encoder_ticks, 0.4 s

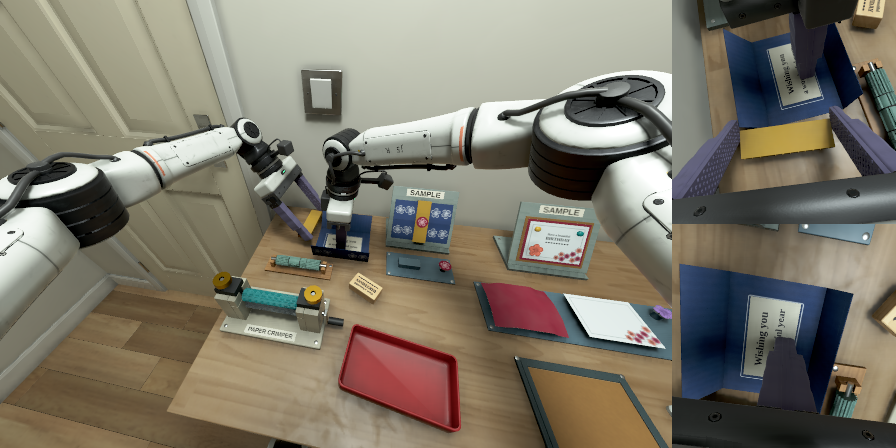R joints 104 0 -122 63 -61 69 152, 533 -2 14, 0 1 -100, -99 13 0, 0. L joints 87 18 -95 43 128 -79 94, 591 71 42, -15 -56 -82, -97 26 0, 103. Torso joints 301. Base. Head 1 44. Camera 151 2 454, 72 2 -69, 2 -100 0
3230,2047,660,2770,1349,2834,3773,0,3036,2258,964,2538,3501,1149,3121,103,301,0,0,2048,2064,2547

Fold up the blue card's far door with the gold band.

3223,2045,657,2769,1346,2828,3773,0,3052,2216,942,2454,3552,1014,3115,98,301,0,0,2048,2063,2547
